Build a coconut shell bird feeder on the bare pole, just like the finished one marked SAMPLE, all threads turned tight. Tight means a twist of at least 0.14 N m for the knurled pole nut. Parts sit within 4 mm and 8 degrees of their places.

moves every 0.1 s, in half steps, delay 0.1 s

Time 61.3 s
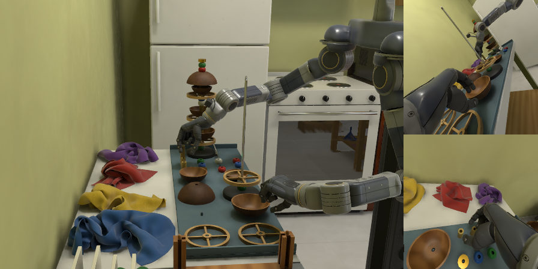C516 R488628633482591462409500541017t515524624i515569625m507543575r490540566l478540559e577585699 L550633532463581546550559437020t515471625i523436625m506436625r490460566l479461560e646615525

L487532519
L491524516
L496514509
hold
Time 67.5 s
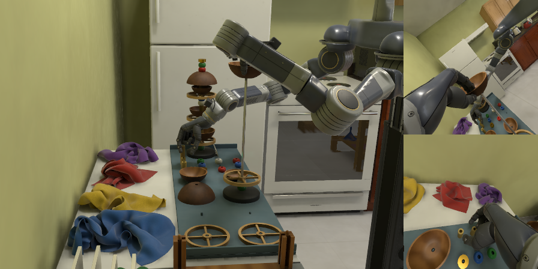C516 R488628633482591462409500541017t515524624i515569625m507543575r490540566l478540559e577585699 L532544566511581558484559421000t515460625i523445625m507444625r490457556l478458551e581558501

hold
hold
hold
Lt503483493i499508497
hold
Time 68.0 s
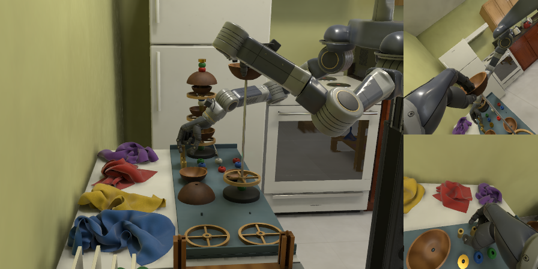C516 R488628633482591462409500541017t515524624i515569625m507543575r490540566l478540559e577585699 L532545567511581558484559421000t515460625i523445625m507444625r490457556l478458551e581559501

hold
hold
L503510499
L503526499
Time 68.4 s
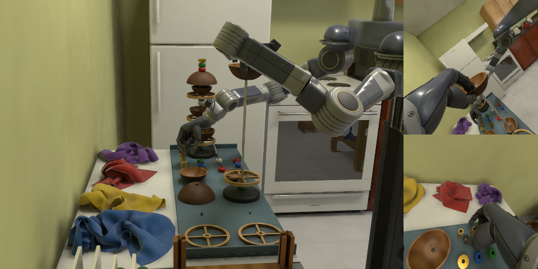C516 R488628633482591462409500541017t515524624i515569625m507543575r490540566l478540559e577585699 L532545567511581558484559421000t515460624i524445625m507444625r490457556l478458551e581559501

L503548499e507524499
L503570499e514536498
L503586499e514546502
L504596502e517552505
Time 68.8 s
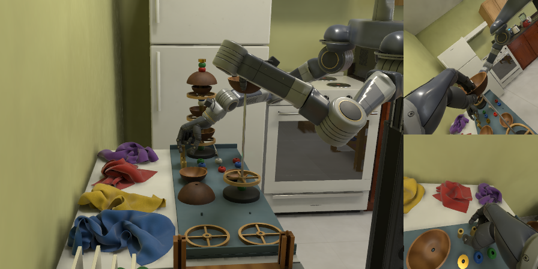C516 R488628633482591462409500541017t515524624i515569625m507543575r490540566l478540559e577585699 L532557566511581558484559421000t515460624i524445625m507444625r490457556l478458551e584565501

L504600502e516550507
L503600499e517548510
L503598499m498511494e515544511
L503598499e514540513
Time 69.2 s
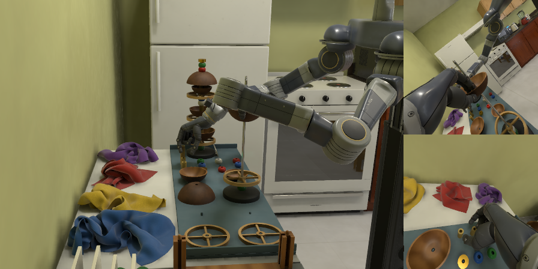C516 R488628633482591462409500541017t515524624i515569625m507543575r490540566l478540559e577585699 L532579566511581558484559421000t515460624i524445625m507444625r490457556l478458551e588576502

L502600501e512538516
L504600502e510534517
L504600502e507530518
L503598499
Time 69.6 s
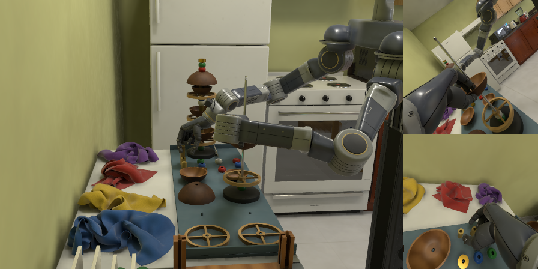C516 R488628633482591462409500541017t515524624i515569625m507543575r490540566l478540559e577585699 L532602566511581558484559421001t515461624i524445625m506445625r490457556l478458551e592585505

L503590499
L503576499
L502554501
L502532501t502487495i499506498m500507496
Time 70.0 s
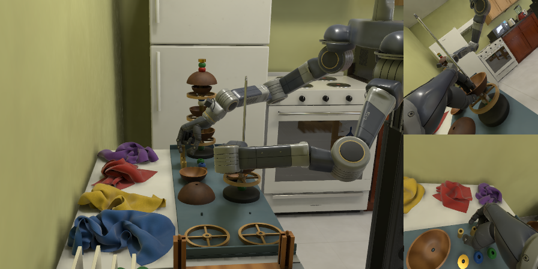C516 R488628633482591462409500541017t515524624i515569625m507543575r490540566l478540559e577585699 L532620566511581558484559421001t515461624i524445625m506445625r490457556l478458551e594591509

L503514499t501495499i500502500m500503499
L503502499t500501500i500499500m500499500
Lt500502500i500498500m500498500
Lt500503500i500497500m500497500
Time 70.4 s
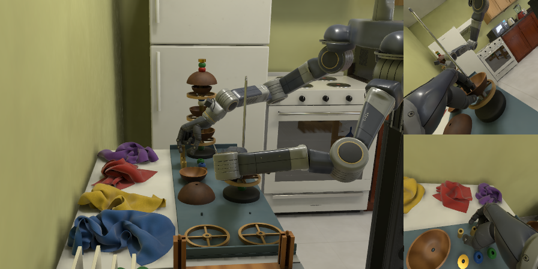C516 R488628633482591462409500541017t515524624i515569625m507543575r490540566l478540559e577585699 L532623566511581558484559421004t515462625i524444626m506444626r490457556l478458551e593592510

Lt500504500i500496500m500496500
Lt500508500i500493500m500493500r500501502l501502502
Lt500506500r500502506l500501503
Li499496500r500501504l501502506
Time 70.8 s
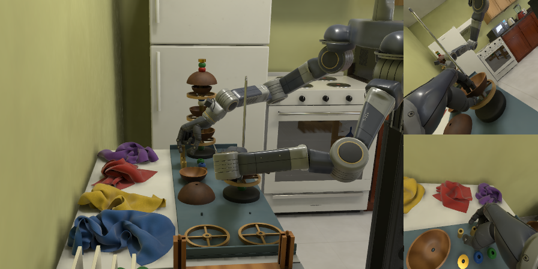C516 R488628633482591462409500541017t515524624i515569625m507543575r490540566l478540559e577585699 L532623566511581558484559421015t515468625i524438626m506438625r490458557l478459552e593592510

Lr500501503l500501504
Lr500500502
Ll500500502
Lr500500502
Lr500500502
Lr500500502l500500502
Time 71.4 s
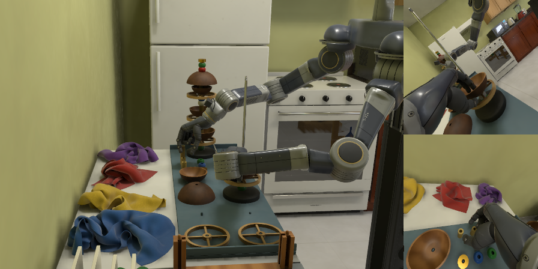C516 R488628633482591462409500541017t515524624i515569625m507543575r490540566l478540559e577585699 L532623566511581558484559421020t515470625i523436626m506436625r490459563l478460558e593592510

R502500501 L503496499r500500502
R500510496 L501488494
R498522490 L499478487r500501501l501500500
R498532484 L497466477498500499500e491478485
R497538481 L497458468e492474479
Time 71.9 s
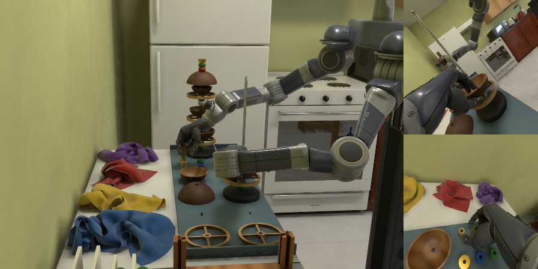C516 R488631633482591462409500541017t515524624i515569625m507543575r490540566l478540559e577586698 L531621565511581558484559421020t515470625i523436626m506436625r490459565l478461560e593591510

R496534485 L499470462495494498500e503482477
R496526489t500505500i500496500 L505488459489486495500
R501512494 L508504451484480493500
R503502497t500505500i500496500 L510512448481476489500
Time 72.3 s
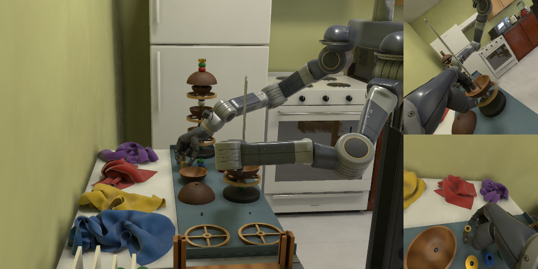C516 R486638629483591462409500541016t515525624i515569625m507543575r490540566l478540559e576589694 L531615557510583554490555417020t515470625i523436626m506436625r490460566l479461559e595588504

Rt500505500i500495500 L511516446480472487500
L510518448480472485500
Rt499504500i500495500 L510520448481472483500e530494476
Rt500504500i501495500 L510520448483472484500e529492478
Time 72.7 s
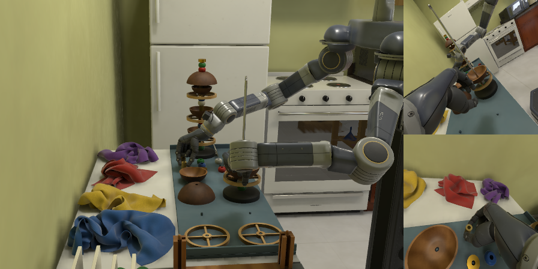C516 R487638629482591462409500541007t515532624i515563625m507543575r490540566l478540559e576589694 L533619544509590544512543410020t515470625i523436626m506436625r490460566l479461559e603589499

Rt500501500i500498500 L508518447483472484500
Rt501505498i501495498m500500499r500500499l500500499 L510516448486472483500
Rt501510497i501491497m500500497r500500497l500500497 L509516449488470482500
Rt501512496i502489496l501500497 L508516451488470482500
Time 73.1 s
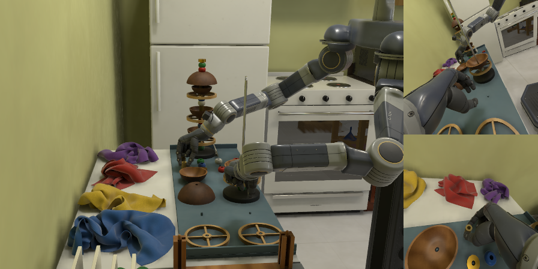C516 R487638629482591462409500541005t515532625i515561626m507543574r490540566l478540559e576589694 L534624532513593535536529411020t515470625i523436626m506436625r490460566l479461559e610588495

Rm500500497r500500497 L510516452489472480500
Rm500500497r500500497l501501498 L510514452489470480500e517488486
Rt501511497m500500497l501501498 L512516453491470481500e517488486
Rm500500497r500500497l500500498 L511516455493470482500
